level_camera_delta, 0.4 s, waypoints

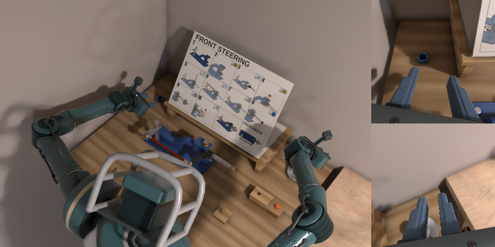R 489 1346 1037, 60 65 47, 62 0 -79, 17. L -106 1445 1359, 50 62 61, 65 19 -73, 42. Base. Camera 1533, 2 76 65, 100 -2 0

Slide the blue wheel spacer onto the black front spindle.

R500500500500500500500 L505542541492483477500 B500500500
